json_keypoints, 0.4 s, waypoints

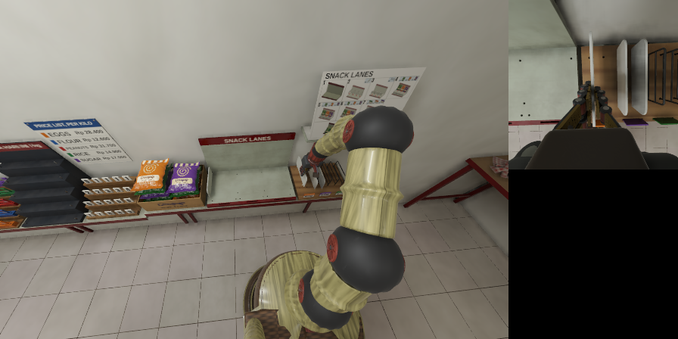R 611 -167 982, 26 0 -96, 0 -100 0, 4. Base. Head -6 53. Camera 51 180 1790, 60 -6 -80, -10 -100 0
{"arm": {"points": [579.7, -166.8, 1097.6, 611.3, -154.9, 981.8, 611.2, -179.2, 981.8]}, "base": [0.0, 0.0, 0.000], "head": [-0.100, 0.921]}

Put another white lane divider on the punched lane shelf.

{"arm": {"points": [583.0, -16.0, 1098.8, 614.6, -6.1, 983.0, 614.6, -26.1, 983.0]}}
